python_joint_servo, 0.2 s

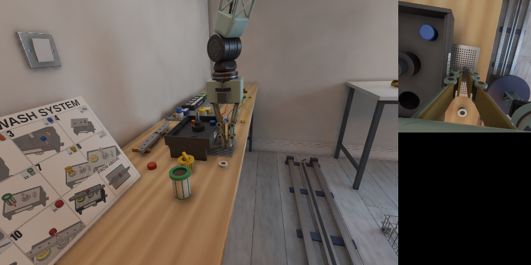R joints 36 35 120 -1 26 55, 554 -378 829, -1 0 -100, -100 0 1, 11. Torso joints 35. Base. Camera 426 307 1162, 31 -87 -39, -95 -30 -7
arm.servo_j([0.622, 0.603, 2.096, -0.012, 0.448, 0.958])
arm.gripper.move(0.011)
torso.move(0.035)
base.move(0.000, 0.000, 0.000)

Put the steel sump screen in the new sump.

arm.servo_j([0.636, 0.592, 2.124, -0.013, 0.431, 0.944])
arm.gripper.move(0.000)
